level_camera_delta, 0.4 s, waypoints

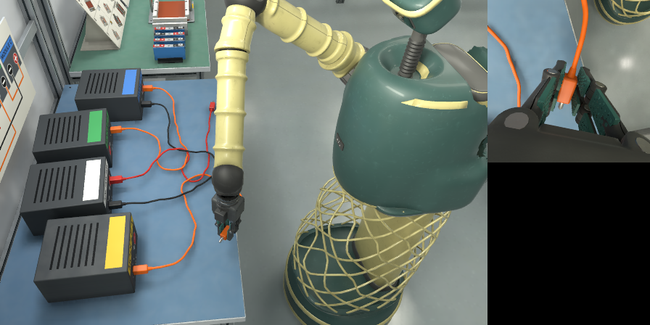R -24 1048 730, 0 100 0, 87 0 -50, 20. Camera 1978, 2 72 69, 100 -2 0

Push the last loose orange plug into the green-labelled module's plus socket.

R404475603500525500480
